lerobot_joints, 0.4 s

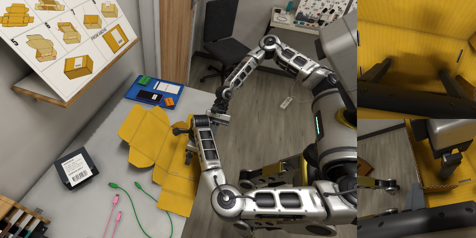R joints 99 36 -124 103 -49 29 -56, 418 -31 45, -3 65 -76, 100 2 -2, 0. L joints 70 20 -79 84 -112 90 -117, 485 58 16, 6 0 -100, 2 -100 0, 110. Torso joints 382. Base. Camera 410 526 770, 20 -63 -75, -94 -35 5
{"right_j1.pos": 99.2, "right_j2.pos": 36.2, "right_j3.pos": -124.2, "right_j4.pos": 103.3, "right_j5.pos": -49.4, "right_j6.pos": 28.9, "right_j7.pos": -56.2, "right_grip.pos": 0, "left_j1.pos": 70.0, "left_j2.pos": 19.7, "left_j3.pos": -79.0, "left_j4.pos": 83.9, "left_j5.pos": -112.3, "left_j6.pos": 90.0, "left_j7.pos": -116.9, "left_grip.pos": 100, "t1.pos": 382.1, "forward.pos": 0.0, "left.pos": 0.0, "turn_left.pos": 0.0}

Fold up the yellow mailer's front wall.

{"right_j1.pos": 88.3, "right_j2.pos": 53.5, "right_j3.pos": -115.6, "right_j4.pos": 113.2, "right_j5.pos": -45.6, "right_j6.pos": 27.8, "right_j7.pos": -71.5, "right_grip.pos": 0, "left_j1.pos": 68.9, "left_j2.pos": 19.2, "left_j3.pos": -79.7, "left_j4.pos": 83.3, "left_j5.pos": -112.0, "left_j6.pos": 89.6, "left_j7.pos": -117.1, "left_grip.pos": 100, "t1.pos": 381.6, "forward.pos": 0.2, "left.pos": 0.2, "turn_left.pos": 0.0}
